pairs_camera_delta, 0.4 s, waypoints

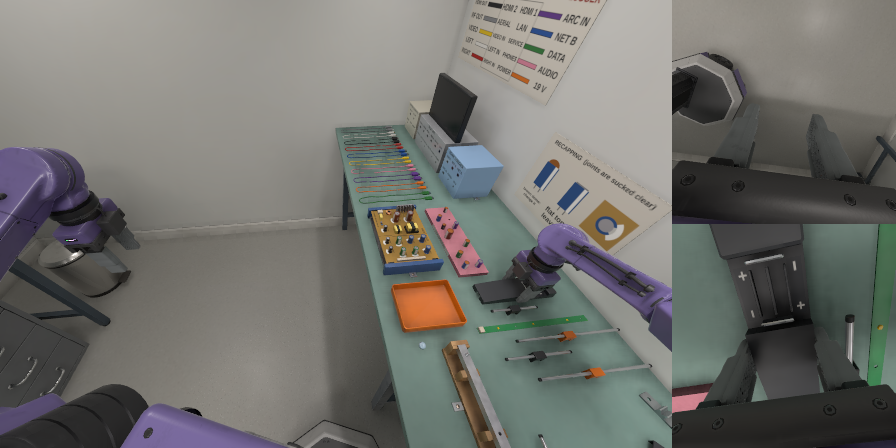R 524 187 723, 0 70 72, 11 71 -69, 57. L -455 68 532, 0 70 72, -10 -71 69, 50. Base. Head 14 46. Camera 1520, 0 -70 -72

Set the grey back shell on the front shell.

R: position x=+2 y=-17 z=-49 rotation rx=+0.0 ry=+0.7 rz=+0.6 grip=-6 | L: position x=+0 y=+0 z=+0 | base forward=+0 left=+0 turn_left=+0.0
